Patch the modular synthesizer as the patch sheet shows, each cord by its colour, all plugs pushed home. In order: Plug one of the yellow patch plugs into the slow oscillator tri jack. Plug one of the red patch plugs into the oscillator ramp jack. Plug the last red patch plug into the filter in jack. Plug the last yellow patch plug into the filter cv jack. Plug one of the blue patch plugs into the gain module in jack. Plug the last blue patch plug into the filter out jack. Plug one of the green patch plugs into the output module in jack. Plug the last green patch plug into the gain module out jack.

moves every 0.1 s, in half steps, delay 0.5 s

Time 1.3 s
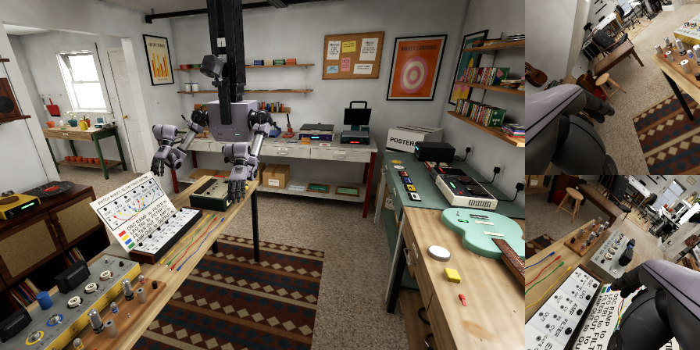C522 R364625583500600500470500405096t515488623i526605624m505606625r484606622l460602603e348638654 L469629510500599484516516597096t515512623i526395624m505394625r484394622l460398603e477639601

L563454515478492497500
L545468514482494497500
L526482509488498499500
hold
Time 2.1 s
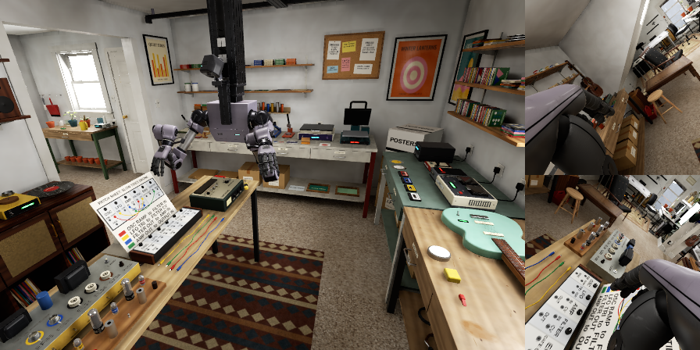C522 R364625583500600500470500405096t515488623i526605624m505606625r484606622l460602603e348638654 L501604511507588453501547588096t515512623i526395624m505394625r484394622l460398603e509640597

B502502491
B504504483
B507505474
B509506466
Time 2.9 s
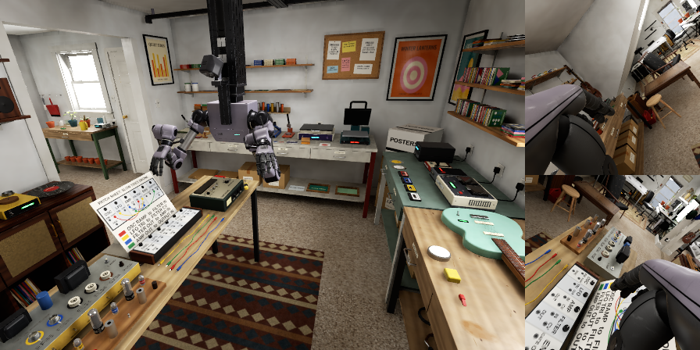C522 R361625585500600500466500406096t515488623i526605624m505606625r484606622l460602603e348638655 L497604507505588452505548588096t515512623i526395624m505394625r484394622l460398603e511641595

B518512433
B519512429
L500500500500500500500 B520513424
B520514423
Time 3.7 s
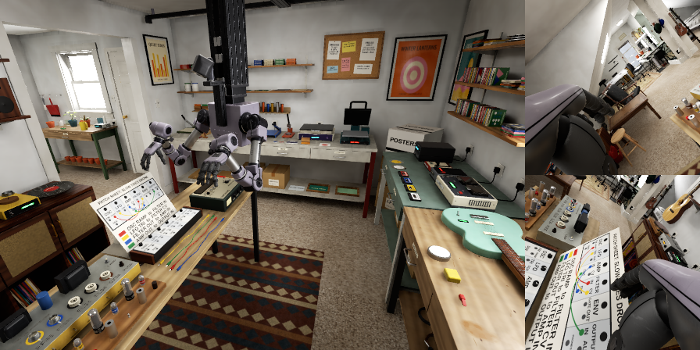C522 R338625605500600500436500423096t515488623i526605624m505606625r484606622l460602603e350638675 L439604486488588453534548581096t515512623i526395624m505394625r484394622l460398603e483641565

B520514424
B520513426
B519512430
B518512434
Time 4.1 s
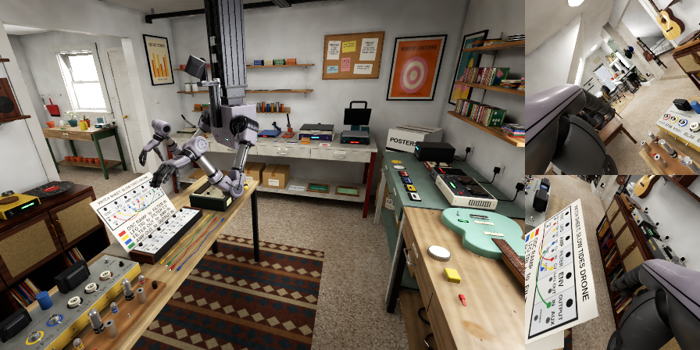C522 R327625624500600500419500441096t515488623i526605624m505606625r484606622l460602603e356638689 L395604484477588458553548570096t515512623i526395624m505394625r484394622l460398603e458641550

B516511439
B514510447
L500500502 B512509453
B510508460
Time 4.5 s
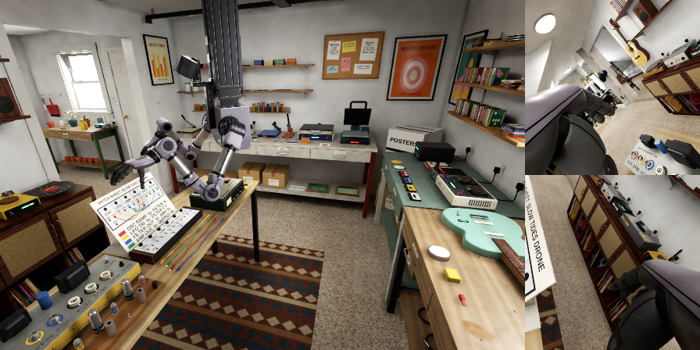C522 R321625644500600500408500462096t515488623i526605624m505606625r484606622l460602603e364638701 L355604492468588464568547556096t515512623i526395624m505394625r484394622l460398603e431641541

B508506467
B506504476
B504503484
B502502493
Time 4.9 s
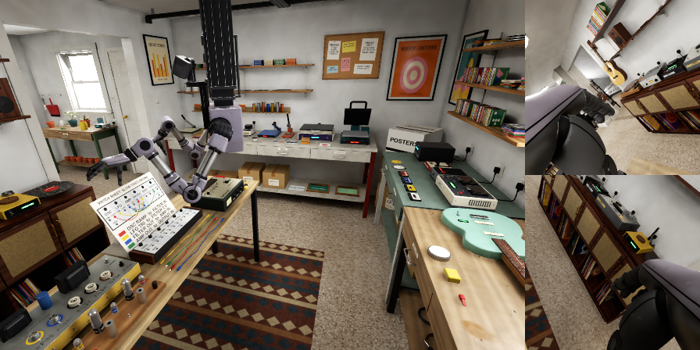C522 R320625660500600500402500479096t515488623i526605624m505606625r484606622l460602603e373638708 L325604504462588471577547542096t515512623i526395624m505394625r484394622l460398603e408641539

hold
hold
hold
hold
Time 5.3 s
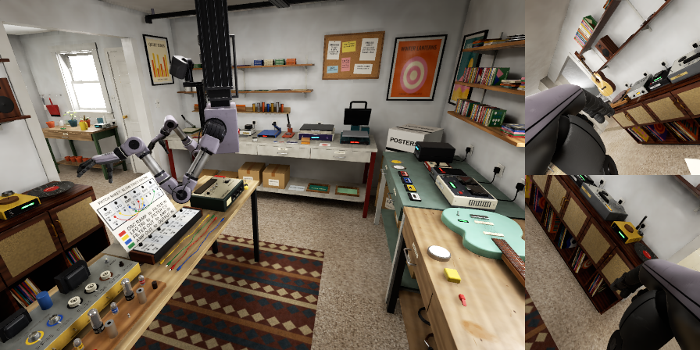C522 R320625668500600500401500488096t515488623i526605624m505606625r484606622l460602603e378638712 L312604513459588474581548535096t515512623i526395624m505394625r484394622l460398603e395641540

hold
Lm500513500r500505501
Lm500539491r502528499l503515506
Lm500556468r505559477l510546501
Li500501500m500546454r504558451l513562476
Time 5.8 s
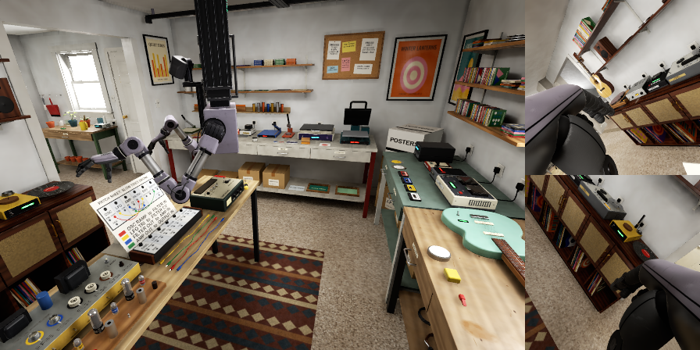C522 R320625669500600500401500489096t515488623i526605624m505606625r484606622l460602603e379638712 L311604513459588475581548535096t515512623i526395624m505394625r484394622l460398603e394641540

Lm500522460r502533448l509545453
Ll503518460
Li500499500m500501493r500501492
Lr500500497l500501495
L504506496500498500500t500497501i499507501l500499496
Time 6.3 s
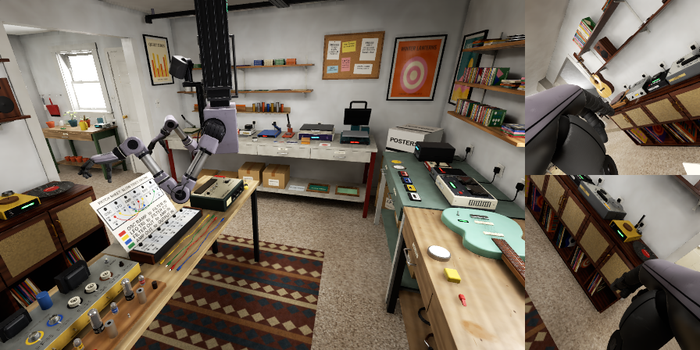C522 R320625669500600500401500489096t515488623i526605624m505606625r484606622l460602603e379638712 L311604513459588475581548535077t515512623i526395624m505444605r488441610l467431609e394641540

L513520485496494500500t500494501i499511501
L525536469492490500500t500491501i499512500
L538552456488486501500t500490501i499510500
L550562448484484503500t500490500i499509500
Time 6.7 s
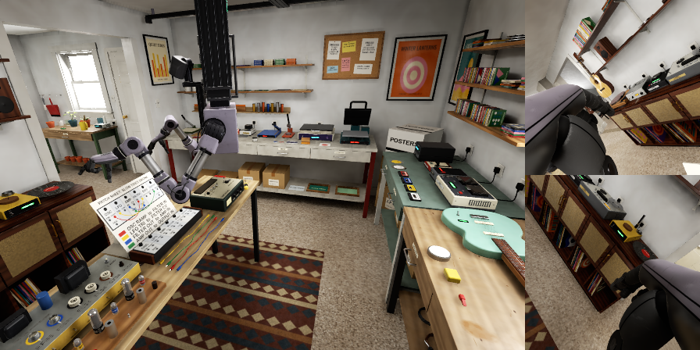C522 R320625669500600500401500489096t515488623i526605624m505606625r484606622l460602603e379638712 L311604513459588475581548535072t515512623i526395624m505456575r489460568l473463563e394641540

L560570447478484503500t500490500i499510500
L564570449472490505500t500489500i499510500
L570574451466496504500t500489500i499511500
L572574459460504504500t500489500i499511500
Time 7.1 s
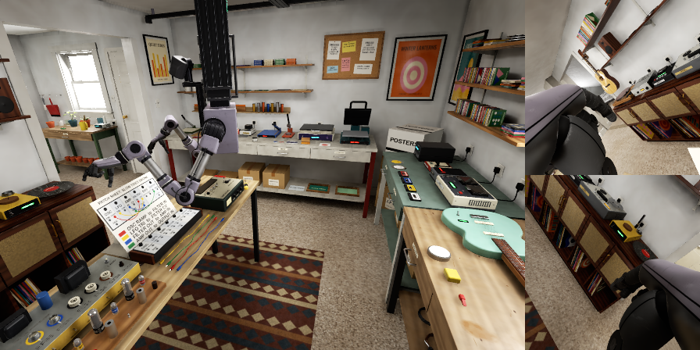C522 R320625669500600500401500489096t515488623i526605624m505606625r484606622l460602603e379638712 L315609508461586469579549537057t515504624i525407625m505457574r489460566l473462560e400643537

L565576473458514502500t500491500i499511500
L563584487460522498500t500492500i499511500
L556592499464530494500t500492500i500505500
L552598506470534489500t500491500i500504500
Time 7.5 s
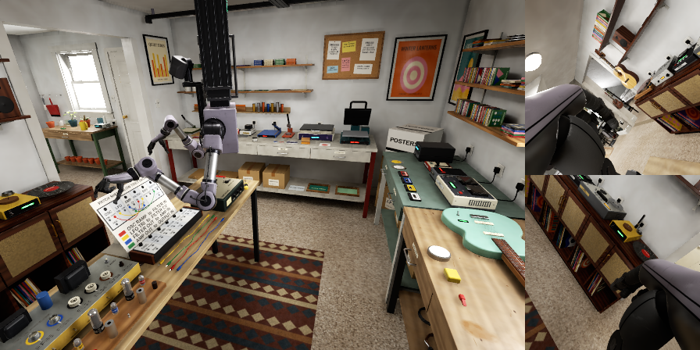C522 R320625669500600500401500489096t515488623i526605624m505606625r484606622l460602603e379638712 L328624496462577449574558534038t515492625i523420626m505457574r489460566l473462560e429646526

L550600510477532485500t500498499i500504499
L552602510483532481500t501487497i499516495m500500498r500500498l500500498
L556598509487530479500t500498500i500501500m500499500r500501500l500500499
L558592505489526479500t499498501m500500501r500500501l500501500
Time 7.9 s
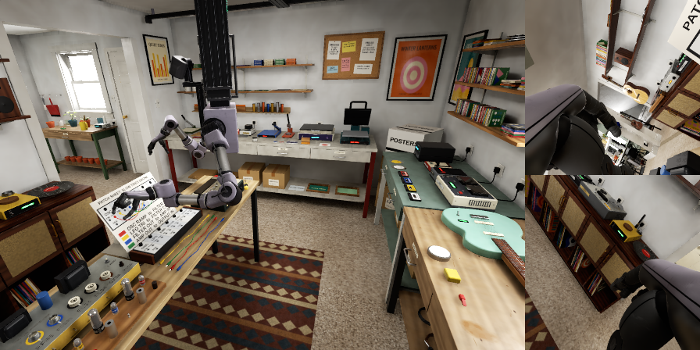C522 R320625669500600500401500489096t515488623i526605624m505606625r484606622l460602603e379638712 L343641491454558433576565505020t515480625i522434626m505457574r489460566l473462560e461629510

L560590505491522478500t500495499i500501500m500501500r500500501l500500501
L562586505493520478500t499500500i500497501m500501500
L562582501495518478500t500501500
L554578498495516480500
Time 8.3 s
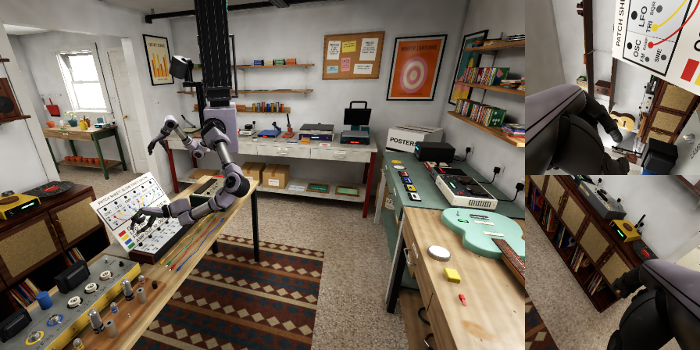C522 R320625669500600500401500489096t515488623i526605624m505606625r484606622l460602603e379638712 L354663494445553436581554475005t516470623i521444623m505456573r489460565l473462559e470614503

L534572498497510488500
L516564499500504494500
L506550500
L500534500
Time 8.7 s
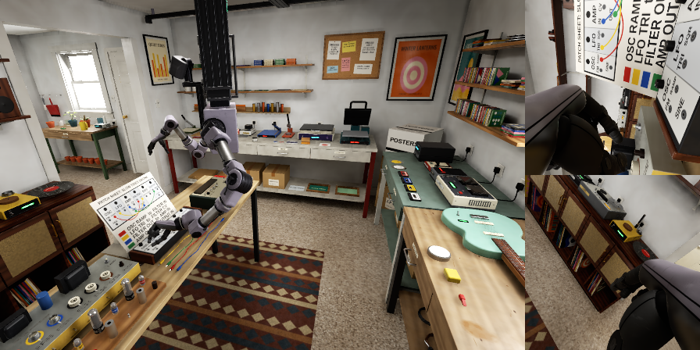C522 R320625669500600500401500489096t515488623i526605624m505606625r484606622l460602603e379638712 L368683495443558442582538458005t515468623i522440625m505457574r489460566l473462559e473610502

L498516500
hold
hold
hold
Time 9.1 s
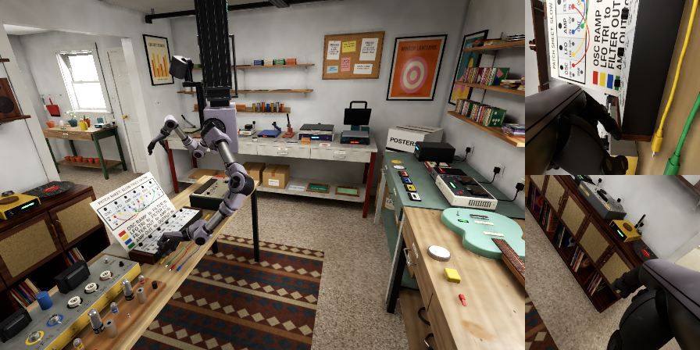C522 R320625669500600500401500489096t515488623i526605624m505606625r484606622l460602603e379638712 L375699495444561444582531452009t515471624i522437626m505457574r489460566l473462560e475615506

L496520504500496500500
L492540508500492500500
L494544510
L498534502500496500500
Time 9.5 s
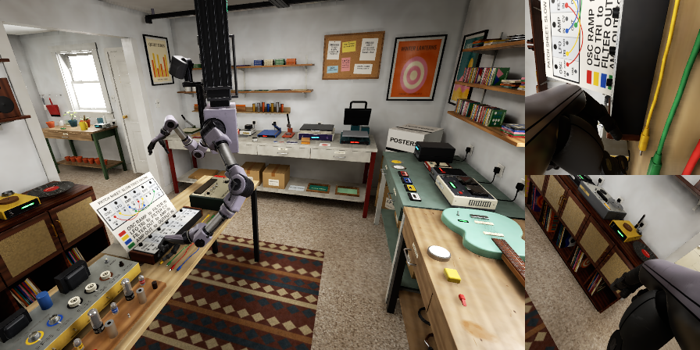C522 R320625669500600500401500489096t515488623i526605624m505606625r484606622l460602603e379638712 L375702495444561444582531452009t515471624i522437626m505457574r489460566l473462560e474619508

L500518498
hold
Lt505505502
Lt506507502
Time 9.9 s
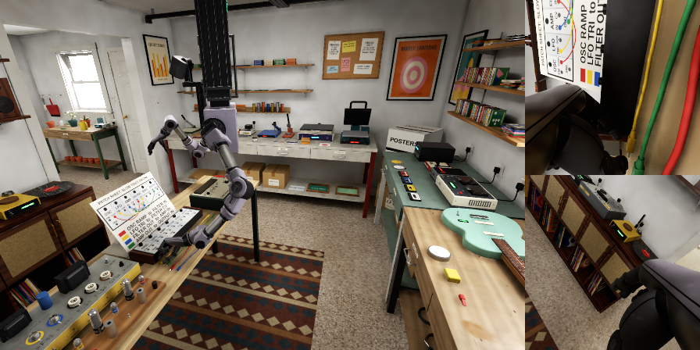C522 R320625669500600500401500489096t515488623i526605624m505606625r484606622l460602603e379638712 L374707496446561442584531455009t515471624i522437626m505457574r489460566l473462560e474624512

Lt507508503
Lt508509503
Lt506504502i500503500
Lt504499502i499506500
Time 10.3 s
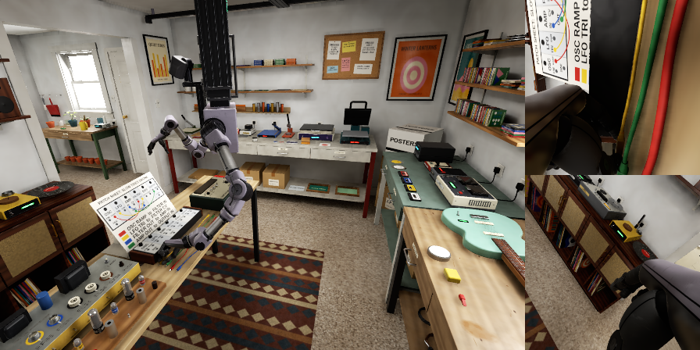C522 R320625669500600500401500489096t515488623i526605624m505606625r484606622l460602603e379638712 L373710496447561441584530456004t511466623i522437626m505457574r489460566l473462560e473628515

Lt504499501
Lt503498501i499507499
Lt503496500i499509499
hold
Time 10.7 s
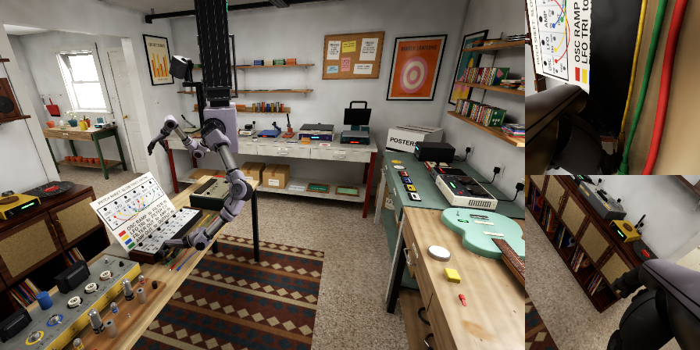C522 R320625669500600500401500489096t515488623i526605624m505606625r484606622l460602603e379638712 L373710496447561441584531455004t511466623i522437626m505457574r489460566l473462560e473628515

Lt503495500i499510499
Lt503498499i499508497
Lt503494498i499512495m500500498r500500497l500500498
Lt503494498m500500497
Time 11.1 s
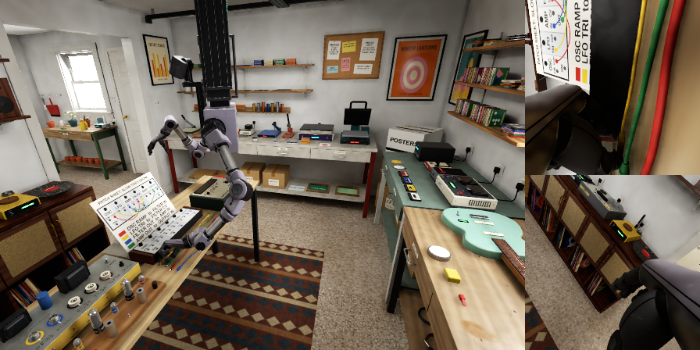C522 R320625669500600500401500489096t515488623i526605624m505606625r484606622l460602603e379638712 L373710496447561441584531455000t511464624i522439627m505457574r489460566l473462560e473628515

Lt503493498i499513496m500500497r500500497l500500497
Lm500500497r500500497
hold
Lt502493498m500500497r500500497l500500498
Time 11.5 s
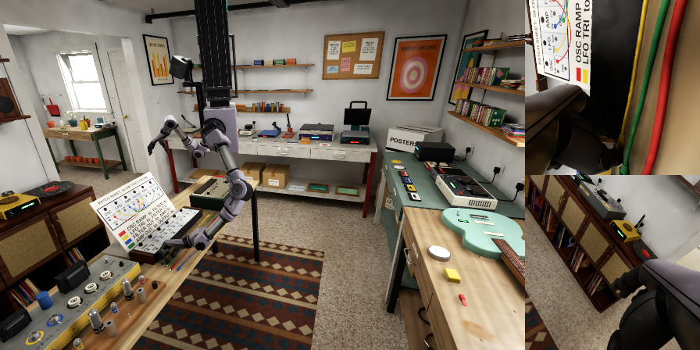C522 R320625669500600500401500489096t515488623i526605624m505606625r484606622l460602603e379638712 L373710496446561442584532455000t512462624i521442627m505457574r489460566l473462559e473628515

hold
L506506498500500498500m500500497r500499498l500500498
L510488498502496502500
L514466505506490508500t502494498m500499498r500499498l500499498
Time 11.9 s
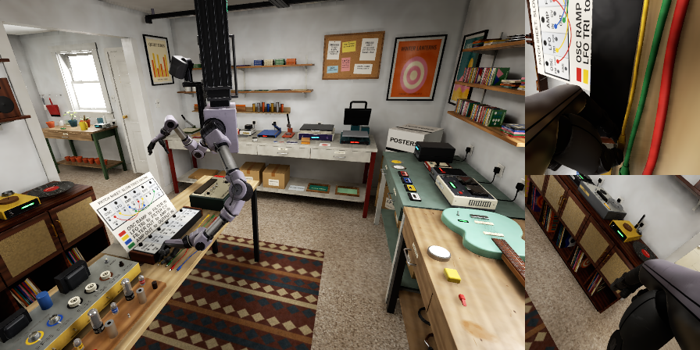C522 R320625669500600500401500489096t515488623i526605624m505606625r484606622l460602603e379638712 L373710496446561442584532456000t513461624i521442627m505457570r489460562l473462556e473628515

L511452515511478521500i499509497r500499499
L505450520515468529500t503494498i500507497l500499499
L493452526517462533500t503493498
L479458523515462531500t503492498i500508497
L473478521513470523500
